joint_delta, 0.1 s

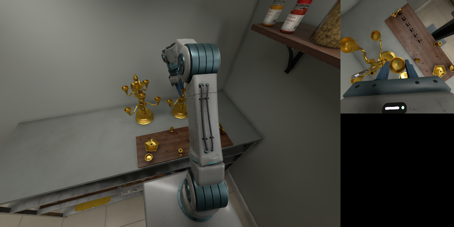R joints 6 34 6 81 -21 76 -52, 595 -89 290, -18 -29 -94, -85 52 0, 42. Torso joints 604. Base. Camera -1 131 783, 65 -16 -75, -24 -97 0

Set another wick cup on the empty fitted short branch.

R521492495514497487479490 B500500500
